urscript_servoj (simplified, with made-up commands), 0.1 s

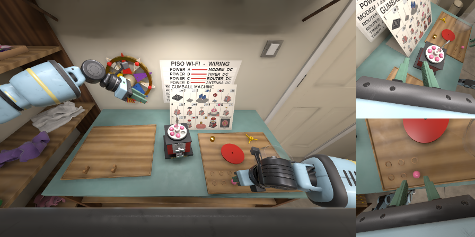R joints 74 69 -95 140 44 -73 73, 304 -265 90, 26 4 -96, 9 -100 -1, 38. L joints 104 45 -91 82 120 -53 -43, 589 165 305, 24 -67 -70, -94 -34 0, 30. Torso joints 499. Base. Head 0 44. Camera 120 0 628, 72 0 -70, 0 -100 0
right: servoj([1.2836, 1.2101, -1.6637, 2.4482, 0.7596, -1.2656, 1.2803])
right: rq_move(168)
left: servoj([1.8168, 0.7879, -1.5969, 1.4385, 2.0983, -0.9311, -0.7456])
left: rq_move(185)
set_torso([0.499])
set_base([0.000, 0.000, 0.0000])
set_head([-0.0002, 0.7695])

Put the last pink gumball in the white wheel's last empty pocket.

right: servoj([1.2781, 1.2048, -1.6648, 2.4388, 0.7548, -1.2615, 1.2815])
set_base([0.000, 0.000, -0.0001])
